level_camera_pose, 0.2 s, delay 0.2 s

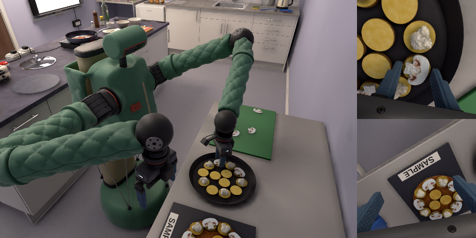R -53 552 430, 0 100 0, 61 0 79, 110. L 185 745 737, 0 100 0, -16 0 99, 45. Camera 775, 0 58 81, 100 -1 0
R487638358500600500561500579110 L546686434500600500484500599045

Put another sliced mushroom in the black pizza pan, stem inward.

L552678442500600500496500600048
